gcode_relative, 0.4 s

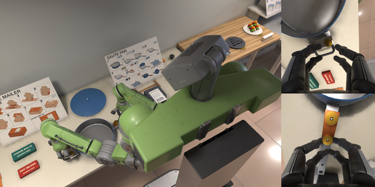R 486 107 885, 0 0 -100, 96 29 0, 19, tips 18 -18 146, 18 17 146, -18 5 145, -18 -4 145. L 418 506 918, 0 0 -100, -97 25 0, 33, tips 18 24 146, 18 -25 146, -18 -24 147, -18 24 147. Base. Camera -262 354 2041, 57 -28 -77, -48 -88 -3

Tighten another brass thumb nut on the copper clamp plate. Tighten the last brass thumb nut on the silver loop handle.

T1 G91 G1 X0.0 Y0.0 Z0.0 A0.0 B0.0 C0.0 S23.6
T1 M100 (thumb) -0.3 -19.1 7.0
T1 M100 (index) 1.0 26.5 12.2
T1 M100 (middle) 0.0 24.9 13.9
T1 M100 (ring) 0.0 -25.1 14.3
T2 G91 G1 X0.0 Y0.0 Z0.0 A0.0 B0.0 C0.0 S32.4
